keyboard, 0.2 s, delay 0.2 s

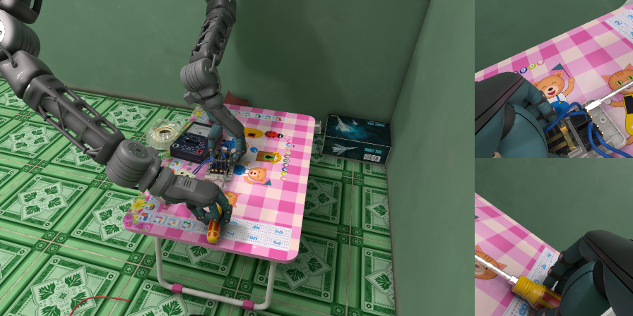R -34 604 563, 34 94 -3, 93 -35 -14, 23, tips 15 27 125, 24 64 126, 6 65 125, -10 41 62. L -23 604 786, -19 96 -18, -97 -16 20, 35, tips 15 -22 124, 21 -71 125, 4 -71 125, -12 -70 121. Base. Camera 924, 2 61 79, 100 -3 0

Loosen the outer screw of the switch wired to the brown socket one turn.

R> a1 s1 j2 x15 L> x15
